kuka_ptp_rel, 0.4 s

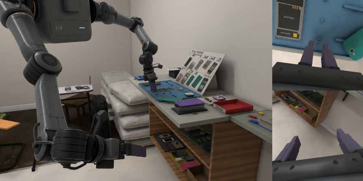R joints 47 3 79 28 -62 -97 86, 592 -241 59, 14 84 -52, 92 8 37, 94. L joints -2 81 -38 121 -54 -41 -17, 288 445 41, 16 19 -97, 77 -64 0, 24. Torso joints 536. Base. Camera 918 -653 412, -55 78 -28, 82 57 -3

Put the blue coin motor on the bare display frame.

R: PTP_REL {A1 -0.02, A2 -0.01, A3 0.04, A4 0.03, A5 -0.06, A6 -0.04, A7 0.03}
L: PTP_REL {A1 3.17, A2 -1.21, A3 2.17, A4 -6.62, A5 -7.07, A6 16.03, A7 -2.29}
